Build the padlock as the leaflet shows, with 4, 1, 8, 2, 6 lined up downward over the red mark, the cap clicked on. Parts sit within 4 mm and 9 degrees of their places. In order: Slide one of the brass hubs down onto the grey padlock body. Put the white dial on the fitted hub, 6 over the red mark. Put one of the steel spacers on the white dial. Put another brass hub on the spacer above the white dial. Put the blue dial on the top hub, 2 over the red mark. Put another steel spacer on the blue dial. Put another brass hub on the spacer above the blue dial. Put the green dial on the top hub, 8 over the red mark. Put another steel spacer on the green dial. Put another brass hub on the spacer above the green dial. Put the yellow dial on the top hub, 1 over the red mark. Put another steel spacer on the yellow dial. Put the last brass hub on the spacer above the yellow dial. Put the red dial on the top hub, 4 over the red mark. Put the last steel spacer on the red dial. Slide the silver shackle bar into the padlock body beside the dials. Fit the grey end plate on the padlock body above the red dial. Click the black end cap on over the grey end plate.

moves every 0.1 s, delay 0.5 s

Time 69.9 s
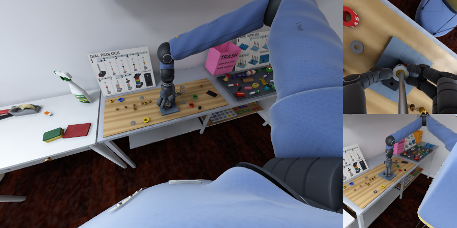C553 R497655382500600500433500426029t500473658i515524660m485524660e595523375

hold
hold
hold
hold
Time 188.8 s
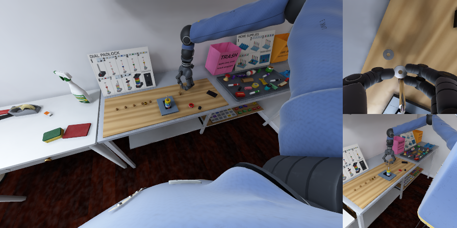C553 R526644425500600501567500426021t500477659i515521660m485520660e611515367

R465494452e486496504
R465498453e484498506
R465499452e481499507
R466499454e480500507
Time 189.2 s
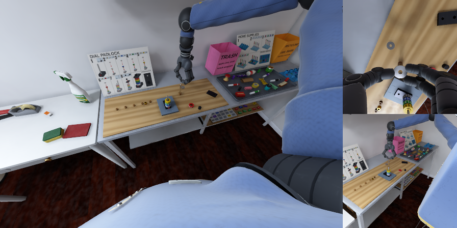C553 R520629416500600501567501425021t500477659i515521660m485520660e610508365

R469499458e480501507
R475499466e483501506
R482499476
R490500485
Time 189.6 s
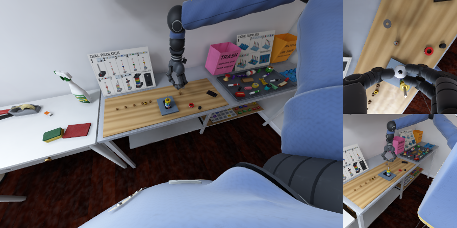C553 R506627397500600501567501425021t500477659i515521660m485520660e603505367

R495499493
hold
hold
hold
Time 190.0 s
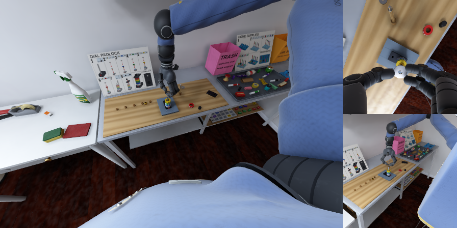C553 R495627382500600501567501426021t500477659i515521660m485520660e595504369

hold
hold
hold
R504503504
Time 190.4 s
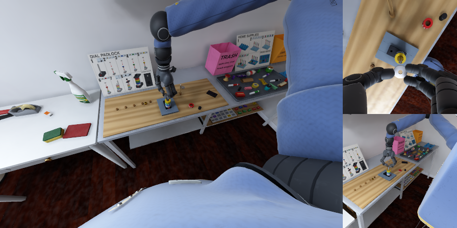C553 R493627379500600500567500426021t500477659i515521660m485520660e595505369

R508507507
R508509507
R504509505
R501508502
R500506499
R500503498
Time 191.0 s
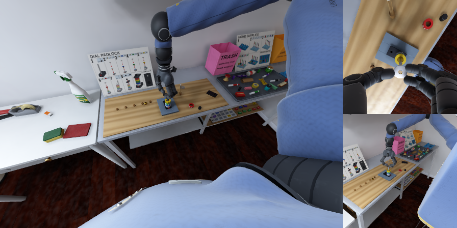C553 R495629381500600500567500426021t500477659i515521660m485520660e596506370

Rt500504498i500497499m500497499
hold
hold
R499505499i500497499
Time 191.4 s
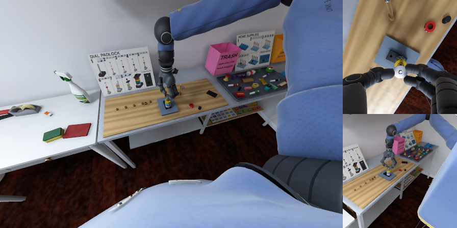C553 R496633382500600500567500426019t500478658i515520660m485519660e597509370

R499511499
R499515499e497510504
R499515499e498508503
R499511498
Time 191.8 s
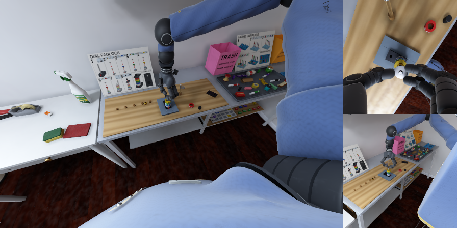C553 R496633382500600500567500426019t500478659i515520660m485519660e597509370

R499506498t500503498i500498499
R499502499t500501500i500499500m500499500
Rt500499500i500501500m500501500
Rt500498500i500502500m500503500
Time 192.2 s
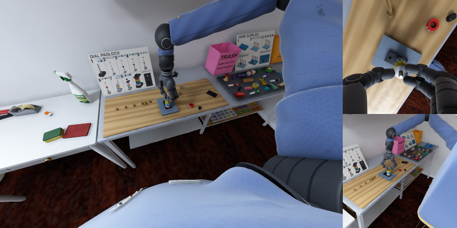C553 R496639382500600500567500426019t500478659i515520660m485519660e596512372

Rt500496500i500504500m500504500
Rt500496500i500504500m500504500
Rm500504500
Rt500499500i500502500
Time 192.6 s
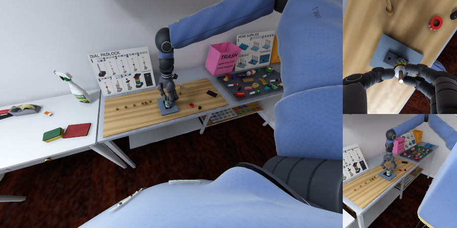C553 R496641382500600500567500426019t500478659i515520660m485519660e595513372

hold
hold
hold
hold
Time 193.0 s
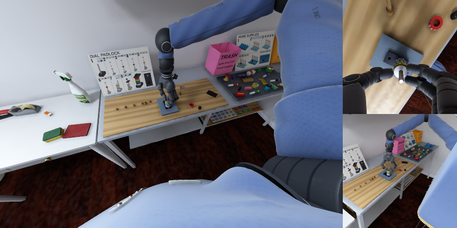C553 R496641382500600500567500426027t500473659i515524660m485523660e595513372

R500490499
R500480499t500504500i500496500m500496500
R498470499t500503499i500499500m500499500
R495466499t500504500i500497500m500497500
R483472502500503500500t500501500i500499500m500499500
R470484506499505499500t500502499i500498499m500498499e473492505
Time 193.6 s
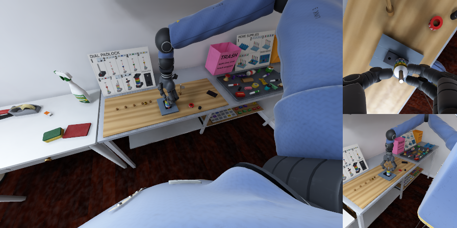C553 R496640382500600500567500426029t500473659i515525660m485525660e596512372

R457497509499507499500t500499500i500499500m500499500e459498510
R452507511500509500500t500501499i500498499m500498499
R453519510501510500500t500499500i500500501m500500501
R458527509501511500500t500502500i500498500m500499500
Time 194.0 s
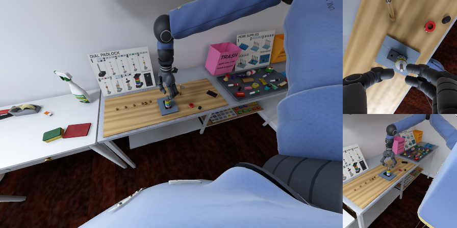C553 R494628383499600501566501425022t500477658i515522660m485522660e595506370

R462534508501511500500t500500501i500500501m500500501
R465537507501510501500
R469536505501508501500i500501500e468527509
R474531505501506500500
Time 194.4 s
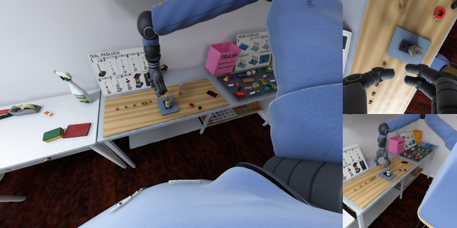C553 R475631387500600500556499417021t500477658i515521659m485521659e577508375

R482523503501504500500
R490516501
R496506500
R499501499
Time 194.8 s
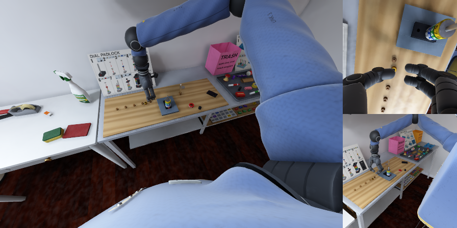C553 R461646391501600499544499410020t500478659i515520660m485521660e561519379

hold
hold
hold
R499499499
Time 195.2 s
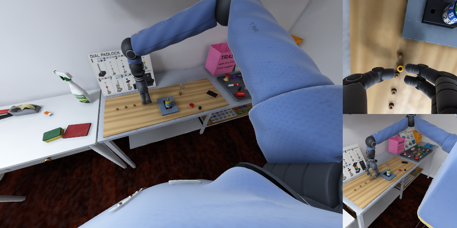C553 R456653392501600500540500409021t500478659i515521660m485521660e555524380

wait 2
R499505499
R498511499
R498515499
R499513499
R500510499
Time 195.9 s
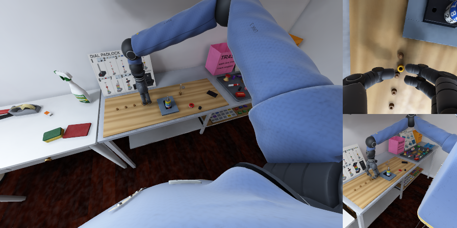C553 R456653392500600500541500409021t500478659i515521660m485521660e555524380

R500506499
hold
R499500499
hold
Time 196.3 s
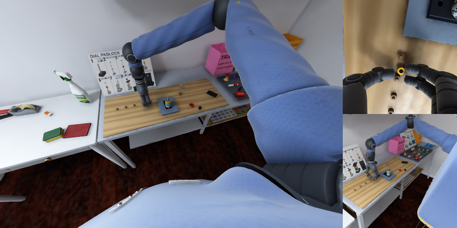C553 R455659392501600500541500409021t500478659i515521660m485521660e553528381

hold
Rt500505500i500495500m500495500
hold
Rm500495500
Rt500503500i500495500m500495500
Rt500499500i500495500m500495500
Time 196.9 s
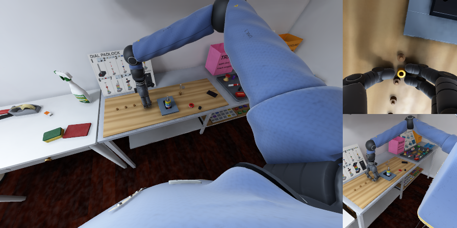C553 R455661392500600500541500409021t500478658i515521660m485521660e553530382

Rt500498500i500501500m500495500
Rt500499500i500499500m500499500
Rt500502499m500500499
Rt500504499i500497499m500499499
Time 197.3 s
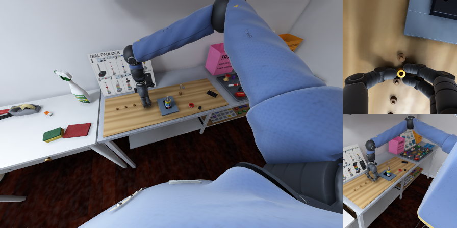C553 R455661392500600500541500409012t500482658i515517660m485516660e553530382

hold
R500496499
R500490499
R504479498i500497499m500498499
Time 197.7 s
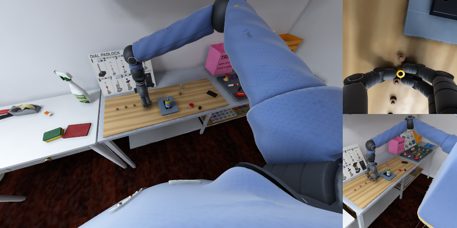C553 R455661392500600500541500409011t500481658i515515660m485514660e553530382

R510467496
R518458493e524473494
R524454491e529470492
R530454490e534472491
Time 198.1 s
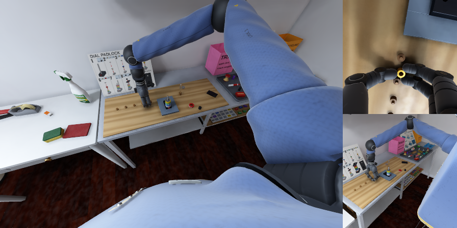C553 R455659392500600500541500409009t500483658i515515660m485514660e554529381

R532457489e537475490
R537464487e541478489
R543474486e546485489
R546483486e547492489
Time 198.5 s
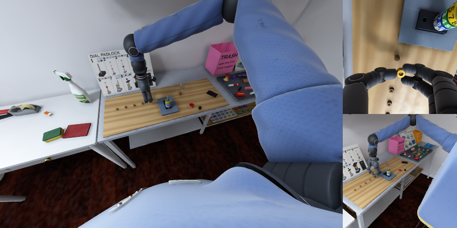C553 R462644390500600501541501409009t500483658i515515660m485514660e563518379

R544491486e544497490
R536496488e535499491
R524499491
R513500495
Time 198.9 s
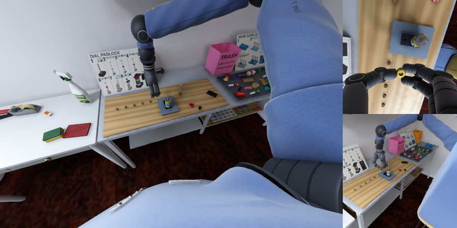C553 R478629385500600501540501409009t500483658i515515660m485514660e581508374

hold
hold
hold
hold
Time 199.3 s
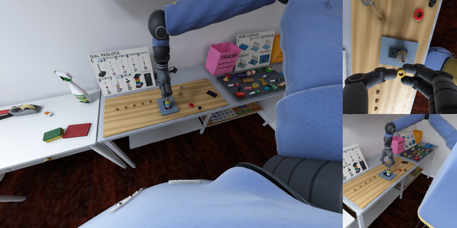C553 R493627381500600501540501409009t500483658i515515660m485514660e595507370

R500498498
hold
hold
R499499499
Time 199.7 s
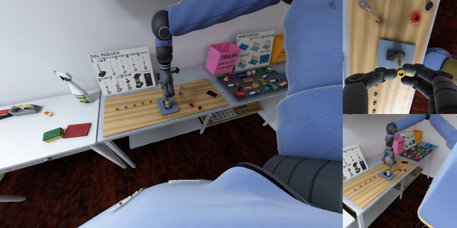C553 R495627381500600500540500409009t500483658i515515660m485514660e596507370

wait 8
R501504502
R503509505
R504511504
R502509502
R501507499
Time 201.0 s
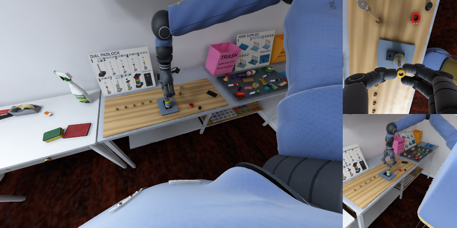C553 R495627380500600500540500409009t500483658i515515660m485514660e597507370

R500505498
R499503498
R499500499
Rt500501500m500499500
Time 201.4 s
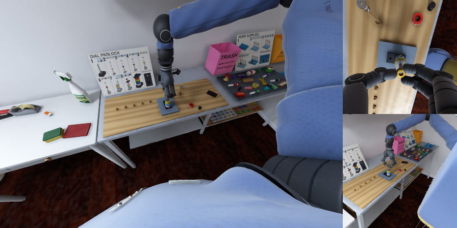C553 R496631382500600500540500409009t500483658i515515660m485514660e597510370

hold
R499500499
R499509499
R499517499
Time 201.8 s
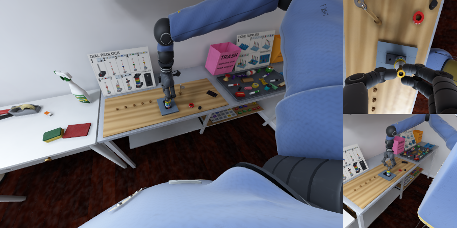C553 R496633382500600500540500409009t500483658i515515660m485513660e597511371

R499518499e499511504
R499512499i500498499
R499505499t500501500i500499500m500499500
Rt500499500i500501500m500501500
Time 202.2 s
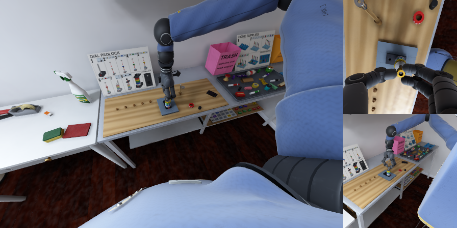C553 R496635383500600500540500409009t500483658i515515660m485514660e597512372

Rt500498500i500502500m500502500
Rt500496500i500504500m500504500
Rt500495500i500505500m500505500
Rt500497500m500505500
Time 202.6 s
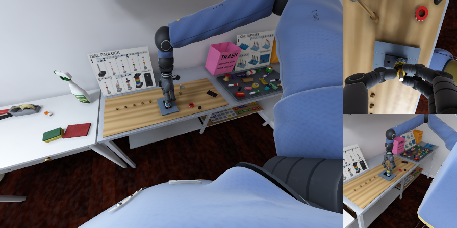C553 R496641382500600500541500409009t500482659i515515660m485514660e596515373

hold
hold
hold
hold
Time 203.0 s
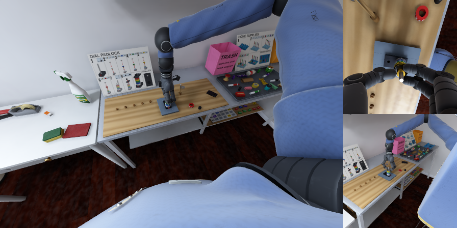C553 R496641383500600500541500409016t500479659i515518660m485517660e596515373

hold
R499490499i500501500
R499480499t500497500i500505500m500504500
R500471499t500490501i500511500m500511500
R501470498
R510480499t500493500e515489492
